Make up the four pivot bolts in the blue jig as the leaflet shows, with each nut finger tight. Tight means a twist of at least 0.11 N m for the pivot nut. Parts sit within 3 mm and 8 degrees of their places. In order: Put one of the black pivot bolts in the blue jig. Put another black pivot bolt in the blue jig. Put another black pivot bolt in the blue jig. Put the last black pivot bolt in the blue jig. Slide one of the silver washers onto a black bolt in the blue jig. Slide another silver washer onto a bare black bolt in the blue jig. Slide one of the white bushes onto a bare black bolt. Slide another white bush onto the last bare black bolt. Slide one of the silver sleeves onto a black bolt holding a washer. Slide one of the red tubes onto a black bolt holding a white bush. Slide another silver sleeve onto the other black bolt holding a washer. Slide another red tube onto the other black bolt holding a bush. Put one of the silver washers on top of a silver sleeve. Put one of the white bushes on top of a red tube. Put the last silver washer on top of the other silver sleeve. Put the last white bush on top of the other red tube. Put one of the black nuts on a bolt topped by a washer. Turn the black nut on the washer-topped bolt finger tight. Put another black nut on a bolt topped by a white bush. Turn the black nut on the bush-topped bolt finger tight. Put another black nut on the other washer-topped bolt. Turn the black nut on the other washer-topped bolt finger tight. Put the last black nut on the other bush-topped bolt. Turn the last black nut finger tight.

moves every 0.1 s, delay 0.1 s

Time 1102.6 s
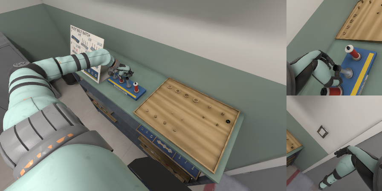C551 R627519248500600500565500576080t513490603i518589604m503590605e611518169 L470623391498600499423498436012t514478591i514443592m506464562e403555328 E540547

L501499497500454499500e499509498
L499498499501452500500
L498496501503466500500
L499498500502487500500
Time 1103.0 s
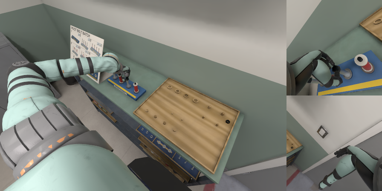C551 R627519248500600500565500576080t513490603i518589604m503590605e611518169 L470623390500600499476499403012t514478591i514443592m506464562e403560328 E540547

hold
hold
Lt501495500i501505500
hold
Li501505500
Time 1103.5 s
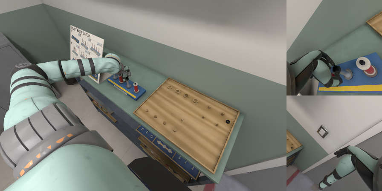C551 R627519248500600500565500576080t513490603i518589604m503590605e611518169 L470623390500600499478499403009t514476591i515445592m506464562e403560328 E540547

Lt500499500i501505500
Lt500501499i500502499
Lt500498497i500504497m500500498
Lt500494496i500505496m500500497
